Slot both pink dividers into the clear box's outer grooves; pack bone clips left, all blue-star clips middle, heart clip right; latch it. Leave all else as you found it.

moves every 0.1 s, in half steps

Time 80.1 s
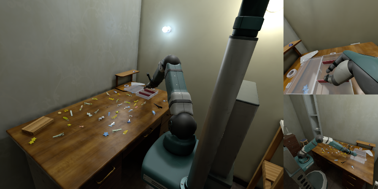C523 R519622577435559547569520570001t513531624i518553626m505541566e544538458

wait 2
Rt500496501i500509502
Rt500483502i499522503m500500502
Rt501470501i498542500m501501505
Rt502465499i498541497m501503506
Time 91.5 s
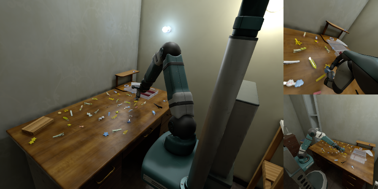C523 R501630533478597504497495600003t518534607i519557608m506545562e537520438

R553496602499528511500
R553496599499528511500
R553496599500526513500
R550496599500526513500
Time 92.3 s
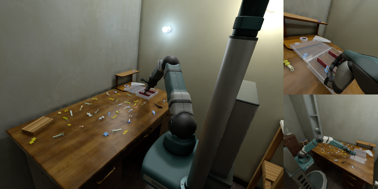C523 R518631569465593512530498595003t518534607i519557608m506545562e542538458

R510524518501504502500
R505520506
R502514499
R500510500
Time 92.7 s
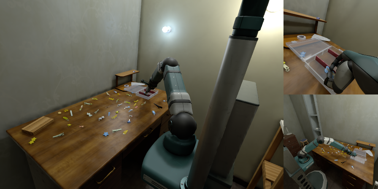C523 R519635570465593513531498595003t518534607i519557608m506545562e543542460

R500506500
hold
hold
hold
Rt500502499i501496498
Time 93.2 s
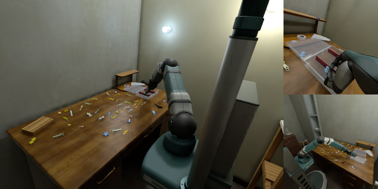C523 R519635570465593513531498595003t518534607i519557608m506545562e543542460

Rt500501499i500499499
Rt500499500i500501500
Rt500496500i500503500
Rt500494500i500505500
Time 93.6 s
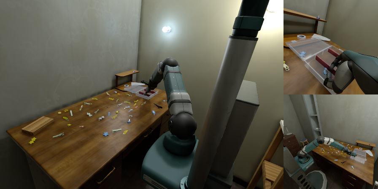C523 R519635570465593513531498595006t518531606i519559608m506545562e543542460

Rt500493500i499509500m500499505
Rt499496500m500498507
Ri499505500m500499508
Rm500500506
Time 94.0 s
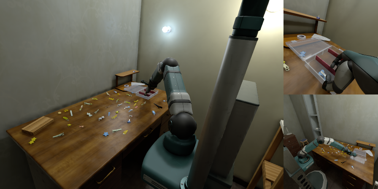C523 R519635570465593513531498595014t517526606i518567608m506543570e543542460

Rm500500505
R500498500
R497490497500498500500
R492482494500496497500m500500501
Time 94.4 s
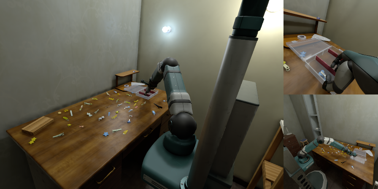C523 R519634570465593513530498595014t517526606i517568608m506543574e543542460

R479484478500490494500
R463490463501484492500
R442496444502476487500
R428496430503470485500
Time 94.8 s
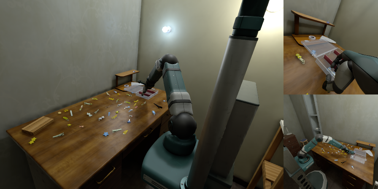C523 R511632561470595510517495598014t517526606i517568608m506543574e540537456

R421500423504466483500
R421502423504464483500
R421504426504464483500
R421502426504464483500
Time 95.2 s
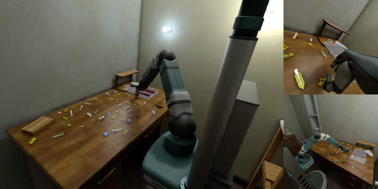C523 R496633546480598507491491599014t517526606i517568608m506543574e534530449

R421502426504464483500
R421502426505464485500
R422502427505466485500
R422502427505466485500
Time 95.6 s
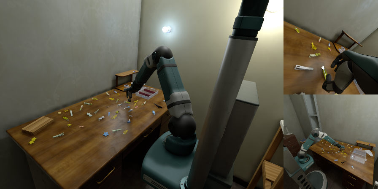C523 R481633531489599508466489593014t517526606i517568608m506543574e529526443

R422502427507464486500
R423502429507464486500
R426502429507464486500
R426502429507464486500
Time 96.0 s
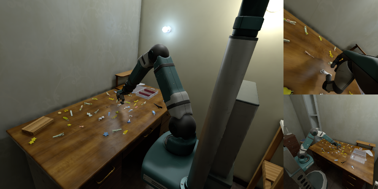C523 R467634517497599511442489581014t517526606i517568608m506543574e523524437

R425504427508464488500
R426502429508464488500
R428502430508464488500
R428502430509464489500
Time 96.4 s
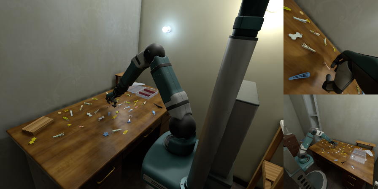C523 R453634503502598518423491563014t517526606i517568608m506543574e518523432

R426504429509464489500
R428504428509464489500
R429502429511464491500
R429502429511464491500
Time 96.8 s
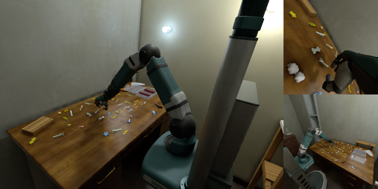C523 R439635490504596526409493541014t517526606i517568608m506543574e512523427

R432502432511466491500
R438502440509470492500
R454502455508478494500
R470502468505486496500
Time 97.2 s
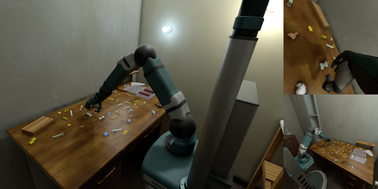C523 R428635480504594533403496522014t517526606i517568608m506543574e507524422

R483502480502492499500
R490500488502496499500
R493500495
R496500495500498500500
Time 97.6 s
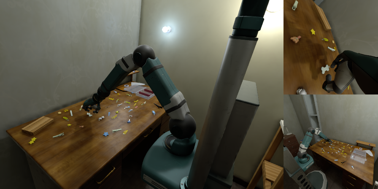C523 R426635477504594534402497519014t517526606i517568608m506543574e506525422

hold
hold
hold
R496510495503496500500
R491522489507492499500
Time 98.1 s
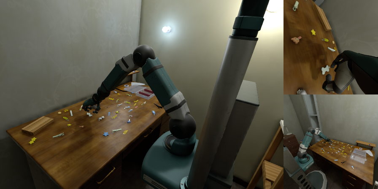C523 R426636477503594535402497518014t517526606i517568608m506543574e505525421

R492530488507492499500
R496530493
R500524497501498502500
R499518498
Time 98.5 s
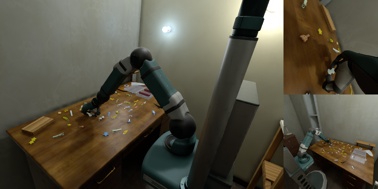C523 R424641475502593538401496514014t517526606i517568608m506543574e503528422

R500512500500500500500
R500508500
hold
hold
Rt501505500i500495500
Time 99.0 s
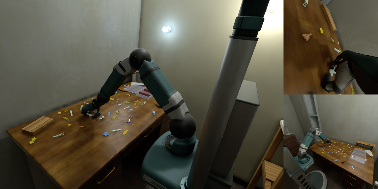C523 R424643475502593538401496514014t517526606i517568608m506543574e502528423

hold
Ri501495500
Ri501495500
Ri500495500
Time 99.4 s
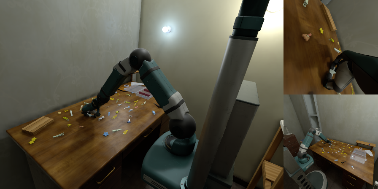C523 R424643475501593538401496514007t517531606i518562608m506543574e502528423

Rt500497500i500495500
Ri500495500
Ri501495500
Ri501495500
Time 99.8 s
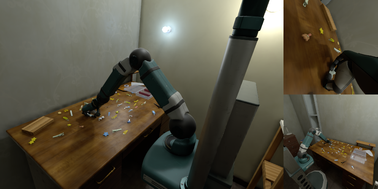C523 R424643475501593538401496514006t517529606i519557608m506543574e502528423

Ri500495500
Ri500496500
Rt500502500i500499500m500500499
Rt501505499i501498499m500500497
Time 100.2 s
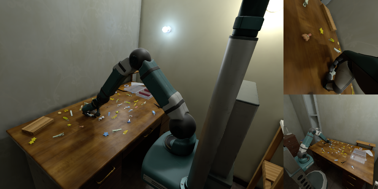C523 R424643475501593538401496514004t517529606i519552607m506543574e502528423

Rt501505499
R501500502t500504499i500497499m500500497
R500494500t500503499i500497499m500500497
R500486500t500503499m500500497
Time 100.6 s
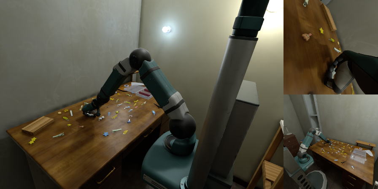C523 R424643475502593538401496514000t518534605i520550606m506543570e502528423

R500478500t500502500i500498500m500500497
R501472502t500503500i500498500m500500497
R500472500t500503500m500500497
R500482500t500504499m500500497
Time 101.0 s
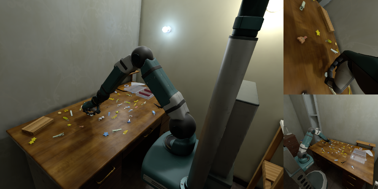C523 R424638475501593538401496514000t518536605i520548606m506543566e504526421

Rm500500497
Rm500501498
R500494500i500499499
R500480500t500499500i499505500m500500502
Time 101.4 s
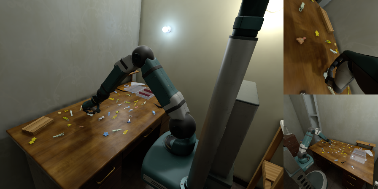C523 R424637475502593538401496514000t518537605i520549607m507544563e505525421

R500468500t500493502i498514501m500499505
R500470500t500490502i498517501m500499509
R500478500t500490502i498514501
hold
